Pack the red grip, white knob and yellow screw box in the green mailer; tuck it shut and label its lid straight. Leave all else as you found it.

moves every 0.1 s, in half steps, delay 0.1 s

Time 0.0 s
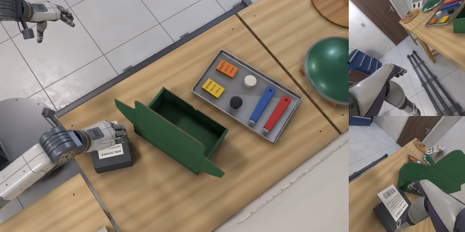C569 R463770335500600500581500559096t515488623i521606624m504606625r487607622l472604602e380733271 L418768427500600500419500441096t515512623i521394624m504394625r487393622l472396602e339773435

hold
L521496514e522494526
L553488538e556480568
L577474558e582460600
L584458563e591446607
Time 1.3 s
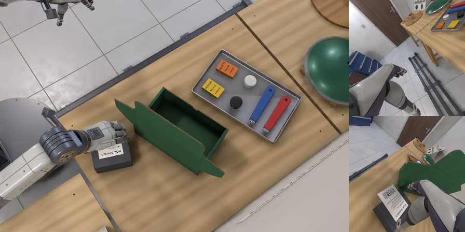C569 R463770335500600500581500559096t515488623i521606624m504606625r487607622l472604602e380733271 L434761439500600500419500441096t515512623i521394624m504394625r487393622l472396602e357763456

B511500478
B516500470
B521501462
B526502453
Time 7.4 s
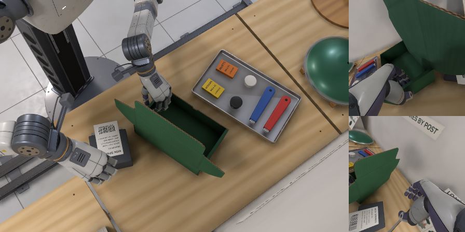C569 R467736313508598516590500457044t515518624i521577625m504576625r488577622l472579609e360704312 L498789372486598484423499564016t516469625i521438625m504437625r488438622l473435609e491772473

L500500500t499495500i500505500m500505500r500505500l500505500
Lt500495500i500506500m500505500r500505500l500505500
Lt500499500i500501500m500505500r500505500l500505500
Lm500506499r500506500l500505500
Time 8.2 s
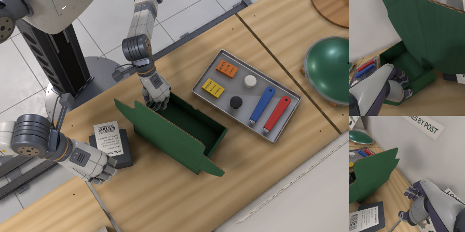C569 R467736313508598516590500457044t515518624i521577625m504576625r488577622l472579609e360704312 L498789372486598484423500564005t515464625i521444626m504445625r487447622l472448609e491772473

L518500503500526500500i499513495m500505498
L524500502500536500500i499514495
L534500503500540500500
L539500500500540500500e567468520
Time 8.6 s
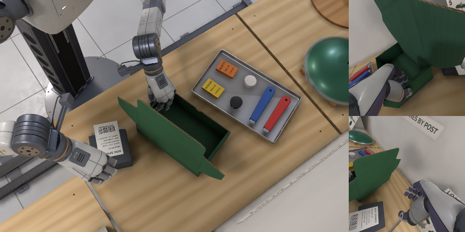C569 R467736313508598516590500457044t515518624i521577625m504576625r488577622l472579609e360704312 L501789372484598487437500578004t516463624i520443626m503445625r488449621l472448609e497770476

L544500497500540500500i500516493m501504498r500501500
L545500495500542500500
L548500492499542502500
L550500491499542502500
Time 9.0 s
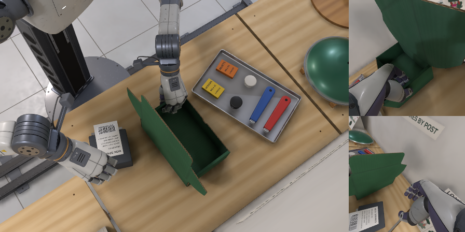C569 R467736313508598515590500457044t515518624i521577625m504576625r488577622l472579609e360704312 L510789372481598492461500592004t516463625i522443626m504446625r488449622l472448609e510764479

L550500491500540500500
L550500491500540500500t499477490i498515494r500502499
L548500490500540500500
L550500491500542500500
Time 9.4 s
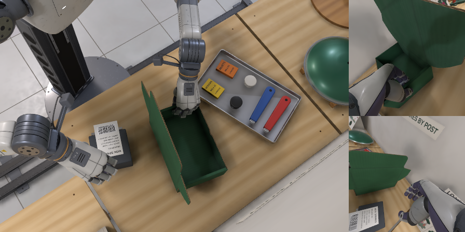C569 R467736313508599515590500457044t515518624i521577625m504576625r488577622l472579609e360704312 L519789370480598498487500599004t516463624i521443626m504446625r488449622l472448609e520757477

L548500490500542500500
L547500494500542500500
L542500497500540500500
L539500500500540500500
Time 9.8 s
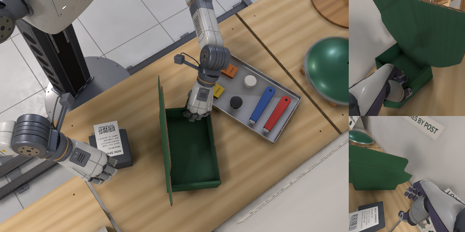C569 R467736313508599516590500457044t515518624i521577625m504576625r488577622l472579609e360704312 L529789369479598503515500599004t516463624i520443626m504446625r488449621l472448609e527750471

L536500503500540500500
L535500507500542500500
L531500515500542500500
L526500519500542500500
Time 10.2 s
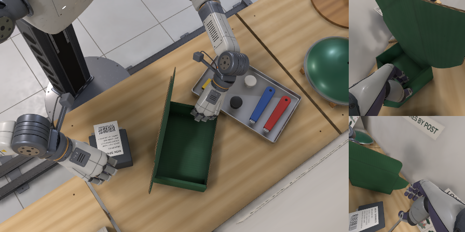C569 R467736313508599515590500457044t515518624i521577625m504576625r488577622l472579609e360704312 L536789370481598509541500591004t516463624i520443626m504445625r488449622l472448609e530745464

L519500528500542500500t498477491
L514500533500540500500
L510500534500532500500
L505500528500524500500
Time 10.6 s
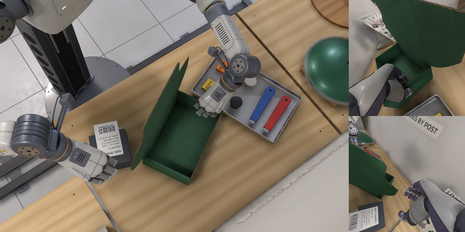C569 R467736313508598516590500457044t515518624i521577625m504576625r488577622l472579609e360704312 L540789376484598513564500577004t516463624i520443626m504445625r488449622l472448609e532741459

L502500517500514500500
hold
hold
hold
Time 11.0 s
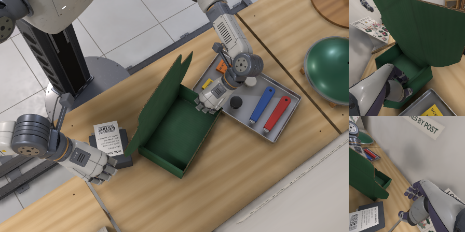C569 R467736313508598516590500457044t515518624i521577625m504576625r488577622l472579609e360704312 L540789379485598514570501571004t516463625i520443626m504445625r488449622l472448609e533740459

L503500497501512498500
L505500495501522498500
L503500495500520500500t498477491i500516494m500503499
L501500498
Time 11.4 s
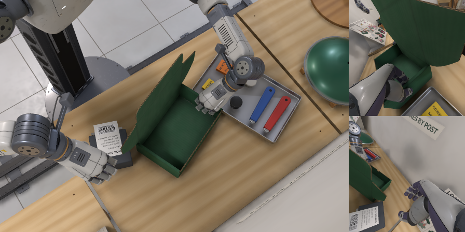C569 R467736313508599516590500457044t515518624i521577625m504576625r488577622l472579609e360704312 L541789378487598516576500565004t516463625i520443626m504445625r488449622l472448609e533739456

hold
hold
hold
R506502524500502500500 Lt498482494i499512496m500503499
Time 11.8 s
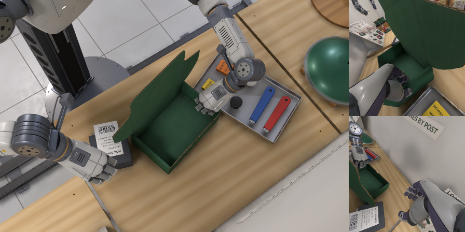C569 R467736313508598516590500457044t515518624i521577625m504576625r488577622l472579609e360704312 L541789378487598516577500563004t515463625i522443626m504445625r487448622l472448609e533738455

R511502551500506500500 L500496500t499494498i499504499m500501500r500501500
R520494574500510500500 L500492500t500501500i500499500m500499500r500499500l500499500
R521488578500512500500 L502482501t500503500i500497500m500497500r500497500l500496500
R517494569500510500500 L506454502500498500500t500504500i500495500m500495500r500495500l500494500
